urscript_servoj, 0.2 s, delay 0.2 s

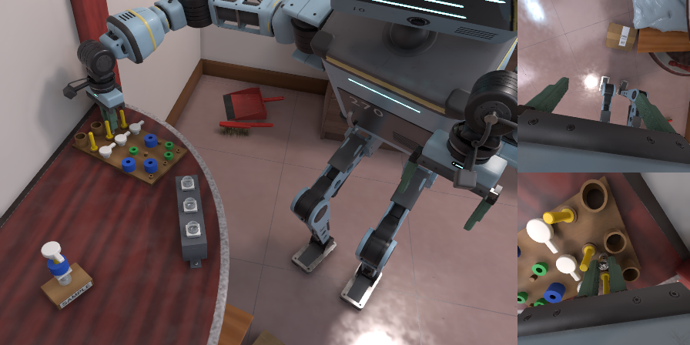R joints 102 81 -77 76 89 -77 -3, 466 -638 44, -1 -1 -100, -5 -100 1, 16. L joints 151 53 -83 131 116 -99 81, 380 206 297, 0 0 -100, 0 -100 0, 110. Torso joints 210. Base. Camera 961 229 805, -59 -40 -70, -63 77 9
servoj([1.7822, 1.4189, -1.3448, 1.3249, 1.5512, -1.3355, -0.0501]) # right
rq_move(218) # right
servoj([2.6293, 0.9224, -1.4508, 2.2868, 2.0303, -1.7302, 1.4160]) # left
rq_move(0) # left
set_torso([0.210])
set_base([0.000, 0.000, 0.0000])

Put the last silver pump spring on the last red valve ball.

servoj([1.7875, 1.4225, -1.3400, 1.3298, 1.5499, -1.3455, -0.0488]) # right
rq_move(222) # right
set_base([0.000, 0.000, -0.0001])
